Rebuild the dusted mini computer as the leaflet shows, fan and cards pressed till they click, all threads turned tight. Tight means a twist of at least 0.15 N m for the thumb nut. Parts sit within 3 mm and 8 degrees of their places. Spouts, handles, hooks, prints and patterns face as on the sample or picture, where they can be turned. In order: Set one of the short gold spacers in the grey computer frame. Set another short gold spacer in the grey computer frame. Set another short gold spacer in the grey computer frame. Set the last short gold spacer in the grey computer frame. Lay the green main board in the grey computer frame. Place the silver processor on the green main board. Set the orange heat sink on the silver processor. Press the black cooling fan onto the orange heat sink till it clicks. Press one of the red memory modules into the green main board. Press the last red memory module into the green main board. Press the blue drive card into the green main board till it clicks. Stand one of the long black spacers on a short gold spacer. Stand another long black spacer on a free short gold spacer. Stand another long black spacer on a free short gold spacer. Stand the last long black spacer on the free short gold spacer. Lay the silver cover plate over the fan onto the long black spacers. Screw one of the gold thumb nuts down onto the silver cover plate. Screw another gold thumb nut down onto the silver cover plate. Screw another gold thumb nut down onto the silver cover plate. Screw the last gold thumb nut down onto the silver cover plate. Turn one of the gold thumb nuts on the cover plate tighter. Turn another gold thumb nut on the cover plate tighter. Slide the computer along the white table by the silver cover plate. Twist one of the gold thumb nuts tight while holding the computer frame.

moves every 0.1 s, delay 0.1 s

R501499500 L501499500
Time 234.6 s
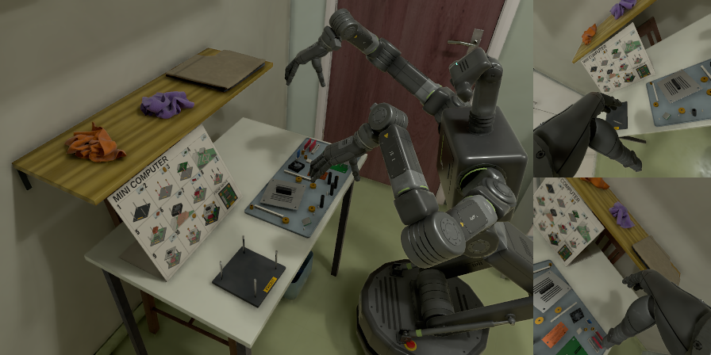C539 R533657570500600500401500515096t515488623i521606624m504606625r487607622l472604602e608650611 L548677469500600500599500485096t515512623i521394624m504394625r487393622l472396602e586657393

R502495500 L502495500e496504502
R503486499500500501500e501491498 L503487500500500501500e493503505
R504477499e503482496 L503478500e494499507
R504473500e504477494 L503473500e495495510
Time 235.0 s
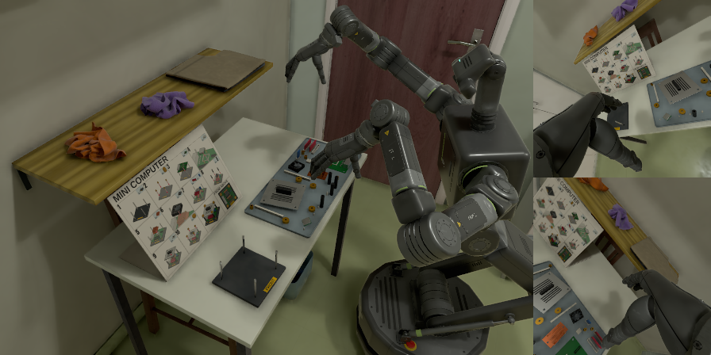C539 R534652570499600500401499515096t515488623i521606624m504606625r487607622l472604602e609646610 L548672469499600500599501485096t515512623i521394624m504394625r487393622l472396602e584657395

R502474500e503477493 L502474500e495494511
R500477500e502479494 L500477500e496494509
R499481500e502480495 L499481500e497494508
R498485500e502483496 L499485500e497497508
